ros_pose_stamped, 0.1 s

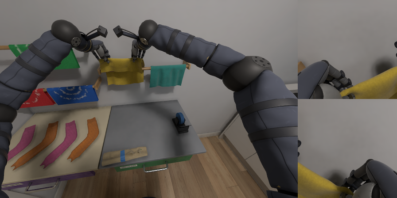R 699 81 1234, 33 28 -90, 92 13 37, 1, tips 16 41 123, 21 57 126, 4 56 125, -12 57 120, -27 52 109. L 679 221 1234, 39 -17 -90, -92 -13 -37, 1, tips 16 -41 123, 22 -57 126, 4 -56 125, -12 -57 121, -28 -54 109. Base. Head 0 39. Camera 136 0 1407, 78 0 -63, 0 -100 0
right_pose: {position: {x: 0.6987, y: 0.0808, z: 1.2341}, orientation: {x: 0.622, y: 0.751, z: 0.215, w: 0.039}}
right_gripper: {position: 0.0011}
right_thumb: {thumb_x: 0.0164, thumb_y: 0.0406, thumb_z: 0.1233}
right_index: {index_x: 0.0213, index_y: 0.0573, index_z: 0.1261}
right_middle: {middle_x: 0.0040, middle_y: 0.0562, middle_z: 0.1253}
right_ring: {ring_x: -0.0124, ring_y: 0.0568, ring_z: 0.1204}
right_little: {little_x: -0.0271, little_y: 0.0524, little_z: 0.1089}
left_pose: {position: {x: 0.6789, y: 0.2206, z: 1.2341}, orientation: {x: -0.723, y: 0.655, z: -0.208, w: 0.068}}
left_gripper: {position: 0.0012}
left_thumb: {thumb_x: 0.0163, thumb_y: -0.0408, thumb_z: 0.1233}
left_index: {index_x: 0.0222, index_y: -0.0575, index_z: 0.1258}
left_middle: {middle_x: 0.0042, middle_y: -0.0565, middle_z: 0.1246}
left_ring: {ring_x: -0.0118, ring_y: -0.0569, ring_z: 0.1207}
left_little: {little_x: -0.0276, little_y: -0.0536, little_z: 0.1087}
base: {forward: 0.0000, left: 0.0000, turn_left: 0.000}
head: {pan: -0.001, tilt: 0.681}

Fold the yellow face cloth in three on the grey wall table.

right_pose: {position: {x: 0.6986, y: 0.0808, z: 1.2340}, orientation: {x: 0.622, y: 0.751, z: 0.215, w: 0.039}}
right_gripper: {position: 0.0001}
right_thumb: {thumb_x: 0.0172, thumb_y: 0.0586, thumb_z: 0.1154}
right_index: {index_x: 0.0202, index_y: 0.0434, index_z: 0.1208}
right_middle: {middle_x: 0.0042, middle_y: 0.0509, middle_z: 0.1231}
right_ring: {ring_x: -0.0124, ring_y: 0.0574, ring_z: 0.1211}
right_little: {little_x: -0.0271, little_y: 0.0523, little_z: 0.1089}
left_pose: {position: {x: 0.6788, y: 0.2205, z: 1.2342}, orientation: {x: -0.723, y: 0.655, z: -0.208, w: 0.068}}
left_gripper: {position: 0.0000}
left_thumb: {thumb_x: 0.0171, thumb_y: -0.0577, thumb_z: 0.1160}
left_index: {index_x: 0.0205, index_y: -0.0451, index_z: 0.1211}
left_middle: {middle_x: 0.0045, middle_y: -0.0527, middle_z: 0.1233}
left_ring: {ring_x: -0.0117, ring_y: -0.0567, ring_z: 0.1207}
left_little: {little_x: -0.0276, little_y: -0.0535, little_z: 0.1088}
base: {forward: -0.0002, left: 0.0000, turn_left: 0.000}
